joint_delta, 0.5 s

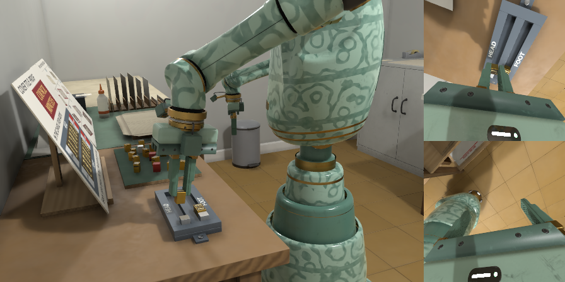R joints -28 53 6 112 74 -89 41, 250 -442 745, 0 1 -100, -1 -100 -1, 110. L joints 0 96 -23 112 94 -63 -21, 366 497 889, 15 6 -99, -89 -43 -16, 16. Torso joints 339. Base. Camera 270 1151 1181, 5 -95 -29, -100 -3 -5

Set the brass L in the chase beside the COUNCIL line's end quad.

R500500500500500500501500 L502529463486499558419484 B500500500
